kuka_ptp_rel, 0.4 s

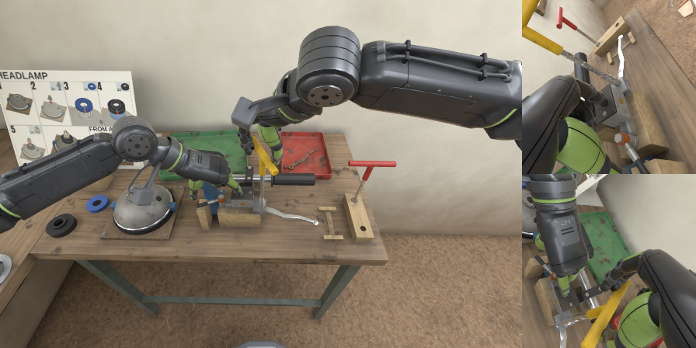R joints 100 30 -83 114 75 -72 49, 437 5 1045, 1 0 -100, 79 62 0, 44, tips 1 17 123, 24 72 125, 10 81 126, -9 40 61, -20 39 55. L joints 65 49 -67 110 90 -59 -35, 447 102 910, 18 -6 -98, -8 99 -7, 67, tips 15 13 123, 15 -96 126, 7 -43 75, -10 -40 66, -22 -39 59. Torso joints 385. Base. Head 0 47. Camera 98 3 1354, 68 0 -73, 0 -100 0

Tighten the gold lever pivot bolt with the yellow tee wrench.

R: PTP_REL {A1 0.45, A2 -0.87, A3 -0.53, A4 0.10, A5 -1.32, A6 -1.65, A7 3.73}
R: GRIP(31.5)
R: SET_thumb({thumb_x 0.2, thumb_y -5.0, thumb_z 0.0})
R: SET_index({index_x 0.1, index_y 2.0, index_z -0.4})
R: SET_middle({middle_x 0.3, middle_y 1.0, middle_z 0.0})
R: SET_ring({ring_x -0.8, ring_y 1.1, ring_z 0.6})
R: SET_little({little_x -1.0, little_y 1.4, little_z 0.5})
L: GRIP(64.6)
